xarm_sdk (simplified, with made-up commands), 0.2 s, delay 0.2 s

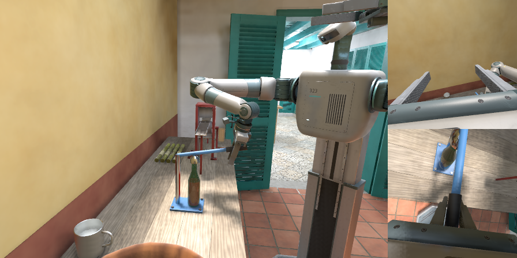R 399 -276 254, 1 -32 -95, -66 -72 23, 27. L 451 80 812, 60 -80 -8, -80 -60 1, 128. Camera 1174 420 640, -60 -76 -23, -79 62 2
right.set_servo_cartesian([399.0, -275.8, 253.5, 166.3, -12.6, -39.5])
right.set_gripper_position(180)
left.set_servo_cartesian([450.6, 80.3, 812.3, 175.4, -85.3, -48.7])
left.set_gripper_position(850)

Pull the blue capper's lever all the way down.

right.set_servo_cartesian([405.7, -270.7, 246.9, 165.3, -12.2, -40.1])
right.set_gripper_position(157)
left.set_servo_cartesian([452.9, 81.7, 811.5, 174.2, -85.4, -47.5])
